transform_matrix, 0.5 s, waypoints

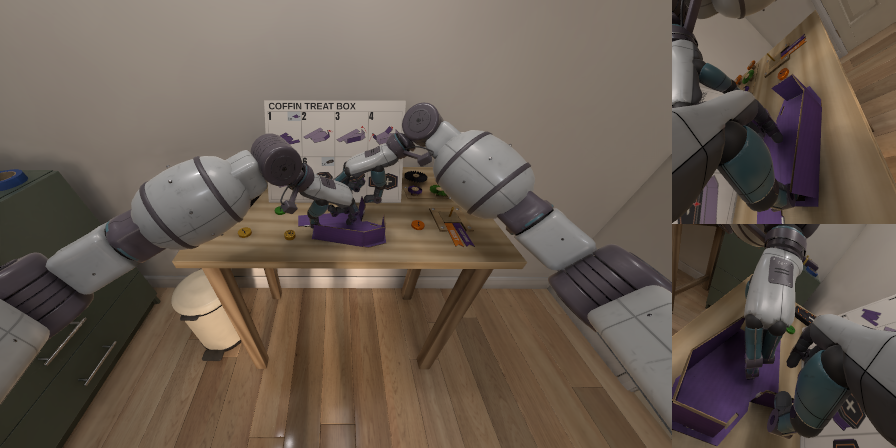R 823 -59 56, 2 14 -99, 10 99 14, 25, tips 24 28 132, 25 91 135, 9 54 93. L 761 3 20, 20 2 -98, -31 95 -5, 44, tips 16 -15 152, 21 -104 153, 8 -54 93. Base. Head 0 40. Camera 253 -1 445, 77 0 -64, 0 -100 0
right matrix: -0.995 0.097 0.019 0.823 0.098 0.985 0.141 -0.059 -0.005 0.142 -0.990 0.056; gripper: 0.025; thumb: 0.024 0.028 0.132; index: 0.025 0.091 0.135; middle: 0.009 0.054 0.093
left matrix: -0.931 -0.306 0.199 0.761 -0.308 0.951 0.017 0.003 -0.195 -0.045 -0.980 0.020; gripper: 0.044; thumb: 0.016 -0.015 0.152; index: 0.021 -0.104 0.153; middle: 0.008 -0.054 0.093
base: 0.000 0.000 0.000
head: -0.005 0.699

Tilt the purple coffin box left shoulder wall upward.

right matrix: -0.995 0.097 0.016 0.825 0.099 0.985 0.145 -0.059 -0.002 0.146 -0.989 0.060; gripper: 0.028; thumb: 0.024 0.025 0.134
left matrix: -0.935 -0.302 0.185 0.762 -0.302 0.953 0.029 0.004 -0.185 -0.029 -0.982 0.005; gripper: 0.029; thumb: 0.018 -0.018 0.152; index: 0.024 -0.096 0.153; middle: 0.009 -0.054 0.093
head: -0.007 0.699
